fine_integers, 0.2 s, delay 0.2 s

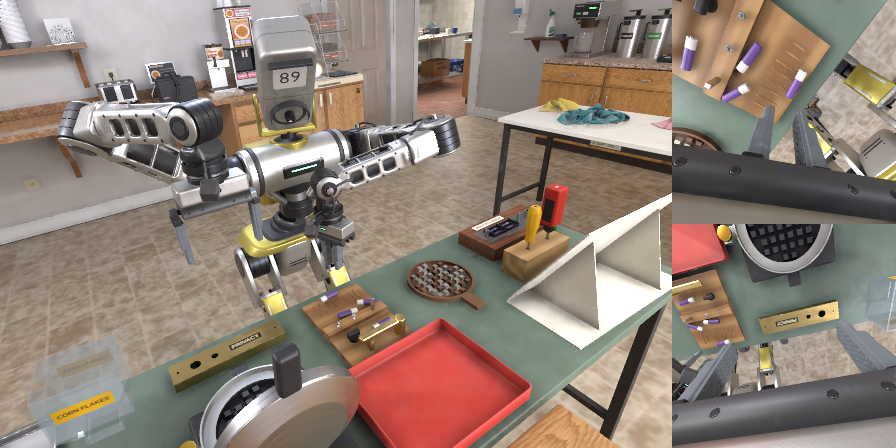R 384 -295 335, 0 0 -100, 0 -100 0, 110. L 272 -27 127, 0 0 -100, -95 -33 0, 22. Base. Camera 994 -418 671, -77 43 -47, 52 85 -8
38438,-29550,33524,31410,-15,13,11000,27214,-2729,12702,-25559,18227,62,2168,0,0,0

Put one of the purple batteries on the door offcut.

38434,-29544,33511,31413,-16,8,11000,25857,-4378,7303,-23096,21291,-54,2168,-5,-1,0
